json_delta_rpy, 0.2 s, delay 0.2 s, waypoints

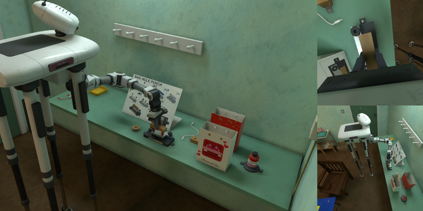R 500 -409 862, 1 -20 -98, -100 1 -1, 29. Base. Camera -726 -1129 1834, 75 44 -50, 53 -85 4

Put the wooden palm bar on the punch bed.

{"arm": {"position": {"x": -1.7, "y": -1.1, "z": -8.0}, "grip": 0.00}, "base": {"forward": 0.0, "left": -0.1, "turn_left": 0.0}}
